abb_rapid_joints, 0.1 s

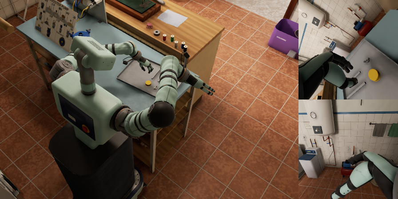R joints 24 147 7 130 -119 105 -50, 370 -393 479, 68 -20 -71, -27 -96 2, 81, tips 13 -10 103, 18 89 104, 3 90 105. L joints 55 42 -47 90 94 -64 -17, 546 83 118, 21 -4 -98, -23 97 -9, 23, tips 13 -21 104, 20 -57 106, 6 -57 105. Torso joints 272. Base. Camera -447 -715 1438, 49 38 -79, 63 -78 1
T_ROB_R: MoveAbsJ [23.6,146.5,6.7,130.0,-118.6,104.8,-49.8], vmax, fine, tool0;
T_ROB_R: g_MoveTo 80.6;
T_ROB_R: Set_thumb [12.6,-10.3,103.3];
T_ROB_R: Set_index [17.8,89.0,104.3];
T_ROB_R: Set_middle [3.4,89.7,105.3];
T_ROB_L: MoveAbsJ [55.3,42.0,-46.7,89.6,93.8,-64.0,-17.4], vmax, fine, tool0;
T_ROB_L: g_MoveTo 23.0;
T_ROB_L: Set_thumb [12.6,-21.5,104.4];
T_ROB_L: Set_index [19.8,-57.2,105.7];
T_ROB_L: Set_middle [5.7,-57.0,105.4];
Set_torso [272.0];
Set_base [0.0,0.0,0.0];

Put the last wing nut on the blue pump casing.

T_ROB_R: MoveAbsJ [23.6,146.5,6.6,130.0,-118.6,104.8,-49.8], vmax, fine, tool0;
T_ROB_L: MoveAbsJ [60.7,33.0,-49.8,76.5,102.1,-69.5,-25.2], vmax, fine, tool0;
T_ROB_L: Set_thumb [12.5,-20.7,104.4];
Set_base [0.0,0.1,0.0];
